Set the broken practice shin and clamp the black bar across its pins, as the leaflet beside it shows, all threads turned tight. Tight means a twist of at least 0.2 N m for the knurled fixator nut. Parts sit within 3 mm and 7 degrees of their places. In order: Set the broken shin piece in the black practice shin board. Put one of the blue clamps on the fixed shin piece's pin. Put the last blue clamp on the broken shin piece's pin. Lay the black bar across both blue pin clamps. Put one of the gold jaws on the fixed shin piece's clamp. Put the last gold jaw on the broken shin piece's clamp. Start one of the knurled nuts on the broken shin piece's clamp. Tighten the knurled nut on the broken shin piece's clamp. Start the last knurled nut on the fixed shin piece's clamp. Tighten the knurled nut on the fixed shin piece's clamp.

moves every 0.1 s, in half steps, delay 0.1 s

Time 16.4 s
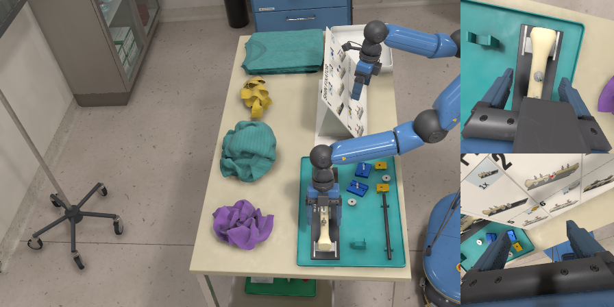C546 R560824620478597494548516586094e647796631 L513859511493593465401499517079e595790533

L517458525496534501500
L522468534496536501500
L525476541496538501500
L528486544496538501500
L528490544497536502500
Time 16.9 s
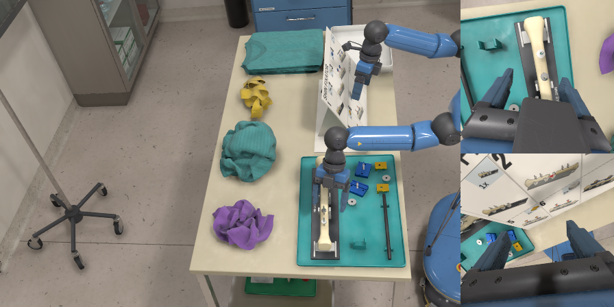C546 R560824620478597494548516586094e647796631 L519849520480592466413500549079e609797536

L530494545497536502500
L530496548495536504500
L529498546495536504500
L530500548497538502500
L530502548498538504500
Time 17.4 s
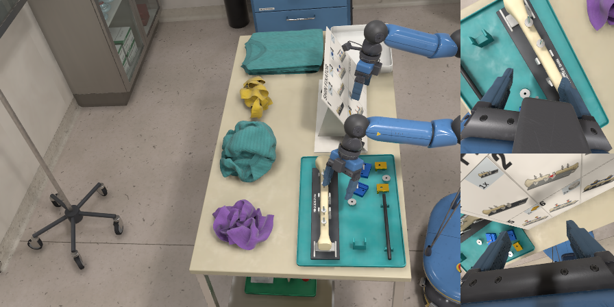C546 R561824620478597494548516586094e647796631 L527848532467590472435500576079e624803538

L530504548498536504500
L530506548498536504500
L531508549498536504500
L530508548498536504500
L528508549500538503500
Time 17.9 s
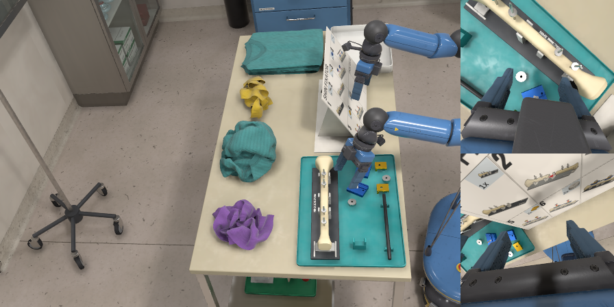C546 R561824620478597494548516586094e647796631 L535849546455588483466500594079e638805537

L531510549501538504500
L531512549501536504500
L530512548501536504500
L530514548499538506500
L531516549501538504500
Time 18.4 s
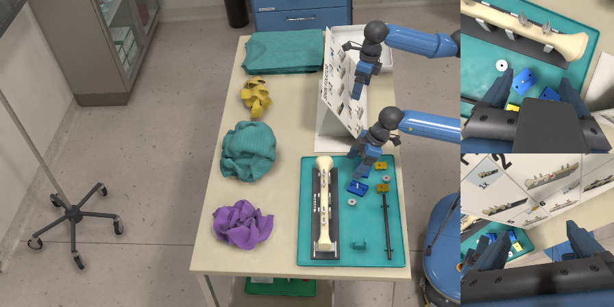C546 R561824620478597494548516586094e647796631 L544852559449586501501500600079e649805534

L532518546501536504500
L529522543501536504500
L527526540501534504500
L518520529502526503500
L512514518501516502500
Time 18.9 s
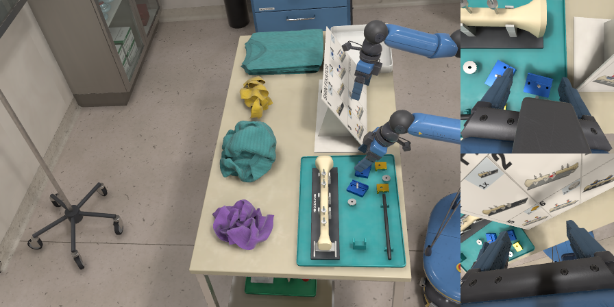C546 R561824620478597494548516586094e647796631 L552858571448583518534500594079e656805531

L506508508500508500500
hold
hold
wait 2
L500508500
L500520500500502500500
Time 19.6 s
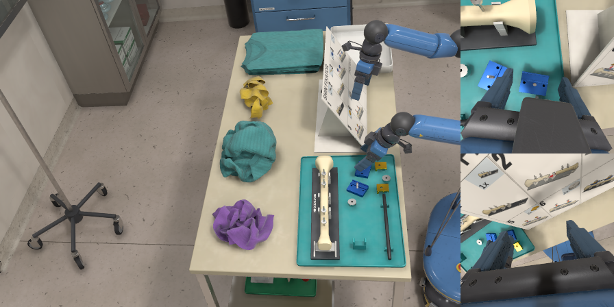C546 R561824620478597494548516586094e647796631 L553860573449583522539500592079e657805531

L500534500
L500542500
L502542499
L502534499
L500522500
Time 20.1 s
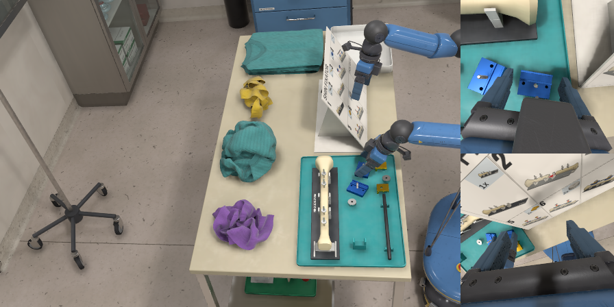C546 R560824620478597494548516586094e647796631 L553869573449583522540500592079e656805531

L500510500
hold
hold
L500500500500500500460
L500500500500500500460
L500500500500500500460
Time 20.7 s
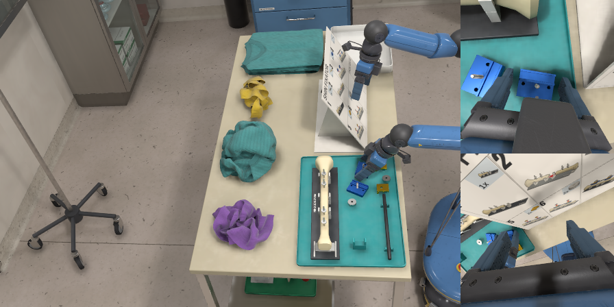C546 R561824620478597494548516586094e647796631 L553872573449583522540500592079e655805531

L501500502500500500460
L501500502500500500490
L500500500500500500490
L500498500500500500490
L500490500
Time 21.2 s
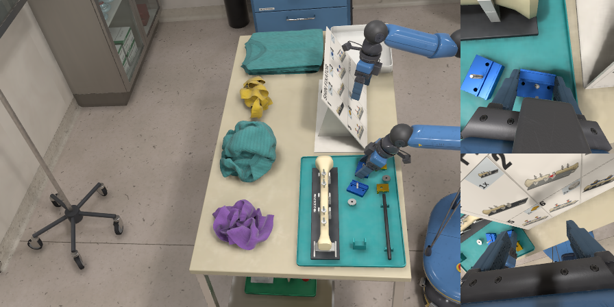C546 R561824620478597494548516586094e647796631 L553872573449583522540500592059e655805531

L499476498
L495452497500498500500
L488432492500496500500
L469426481500490500500
L450430473500486500500
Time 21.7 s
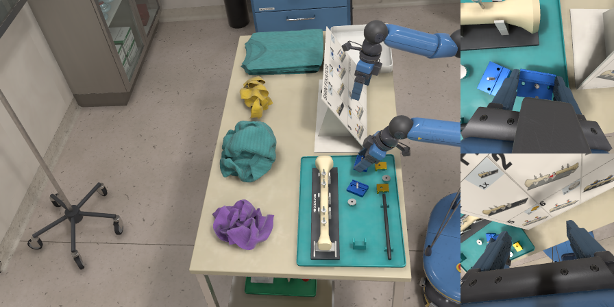C546 R561824620478597494548516586094e647796631 L551860572449583521537500593059e656805531

L434438465500486500500
L425448460500484500500
L420456456500482500500
L420464456498484501500
L422474457498484501500
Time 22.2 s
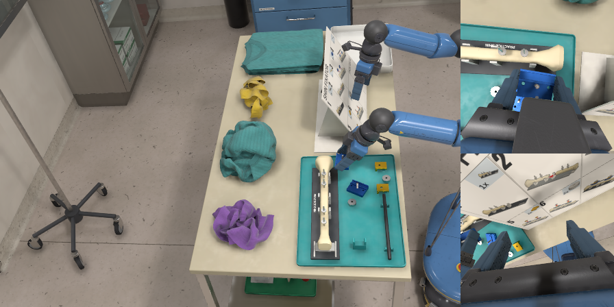C546 R560824620478597494548516586094e647796631 L531846561446583513523499597059e642805536

L429484459500486500500
L445494469500488500500
L467502480500492500500
L485502491
hold
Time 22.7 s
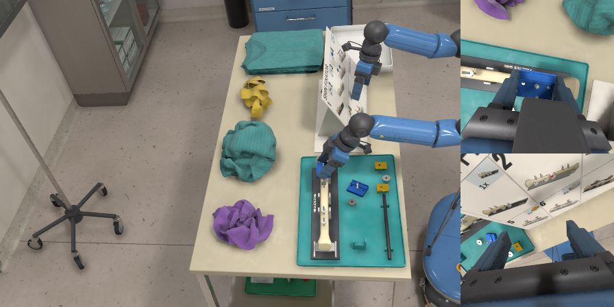C546 R560824620478597494548516586094e647796631 L516844553446584507513500599059e627803537

hold
hold
hold
hold
L500506500
L500512500
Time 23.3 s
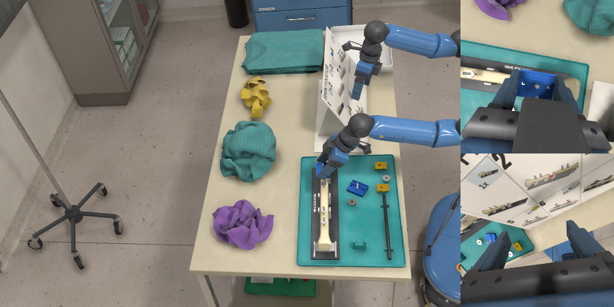C546 R561824620478597494548516586094e647796631 L516844553445583507513500599059e627803537

L500516500
L501520502
L503526500
L502526499
L500520500
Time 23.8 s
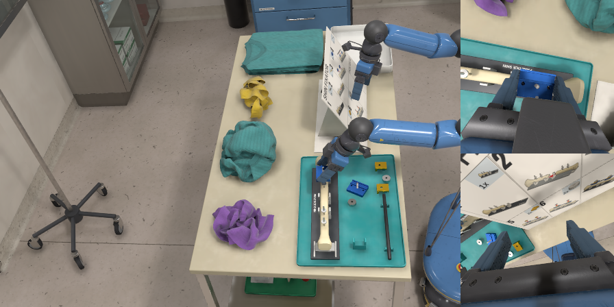C546 R561824620478597494548516586094e647796631 L516849553445583507513500599059e627803537

L500512500
L500506500
hold
hold
hold
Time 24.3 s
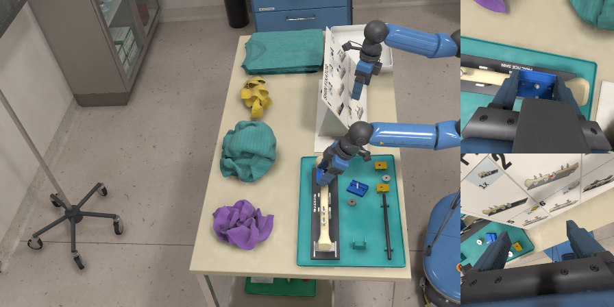C546 R561824620478597494548516586094e647796631 L516852553445583507513500599059e627803537

L500502500500500500513
hold
hold
hold
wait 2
L503494500
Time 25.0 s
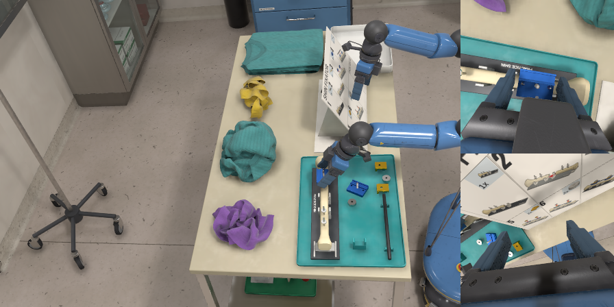C546 R560824620478597494548516586094e647796631 L516853553445583507513500599072e628803537

L503486500500502500500
L513478500500508500500
L528472500501516502500
L547478501501522502500
L562494502500528500500
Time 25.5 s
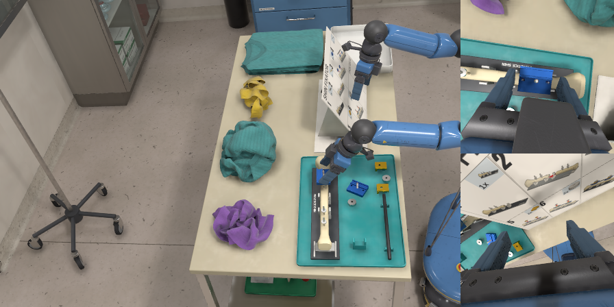C546 R560824620478597494548516586094e647796631 L519848553445583511519500598072e631804537

L571512500500532500500
L572526501500534500500
L568538502500534500500
L558544502500532500500
L544542501500526500500
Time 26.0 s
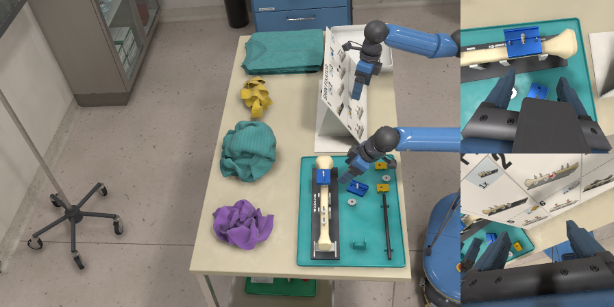C546 R561824620478597494548516586094e647796631 L537852553451583527547500588072e646805535

L528532500500518500500
L516520500500510500500
hold
hold
hold
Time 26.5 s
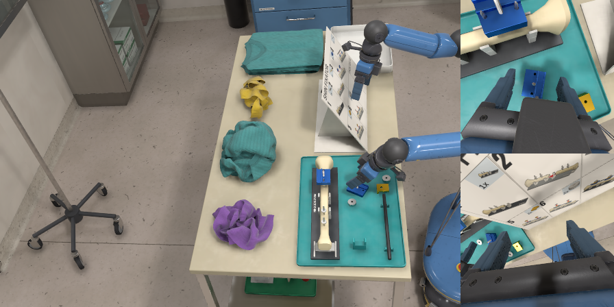C546 R560824620478597494548516586094e647796631 L545860553455583534560500580072e651805535

hold
L500510500500500500494
L500520500
L499534498
L499542498
L500542500
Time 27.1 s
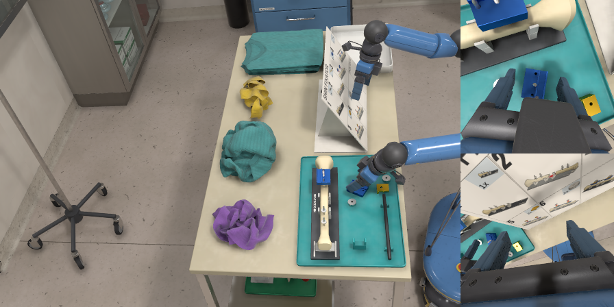C546 R561824620478597494548516586094e647796631 L544865553455583534560500580067e650805535

L500534500
L500522500
L502510499
L503504500
hold
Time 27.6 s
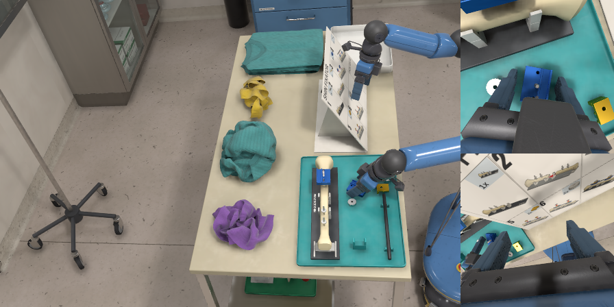C546 R560824620478597494548516586094e647796631 L544872553455583534560500580066e649805535

hold
hold
L500498500500500500460
L500498500500500500460
L500500500500500500460
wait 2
L500498500500500500460
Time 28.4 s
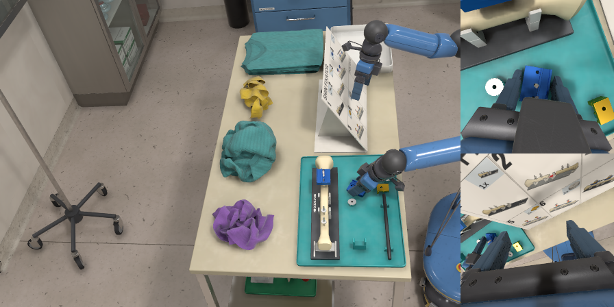C546 R561824620478597494548516586094e647796631 L544872553455583534560500580046e649805535

L500498500500500500490
L500500500500500500490
L500494500500500500490
L500484497500498500500
L498474497500490500500
L496464495500480500500
